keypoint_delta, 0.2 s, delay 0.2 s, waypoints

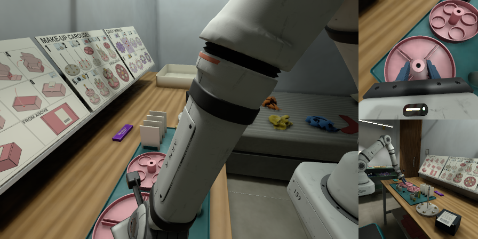R -103 446 261, -36 79 50, 81 0 59, 44. Camera 483, 1 50 87, 100 -2 0

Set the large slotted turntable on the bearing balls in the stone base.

R500500500533500524468500477
